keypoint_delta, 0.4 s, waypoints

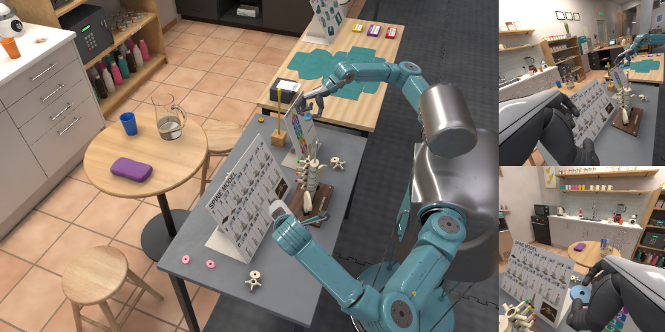R 196 944 1190, -20 81 -56, -94 0 34, 16, tips 17 25 107, 17 68 108, 6 45 63. L 85 870 643, 34 88 34, 58 9 -81, 30, tips 16 -16 107, 16 -78 107, 6 -43 74. Base. Camera 1988, -3 71 70, 100 4 0

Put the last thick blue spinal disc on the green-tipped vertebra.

R500501502485499504514499494t500506498i501494499m500500500 L500500502497499503502500495t499500501i500500500m500500500 B484541458
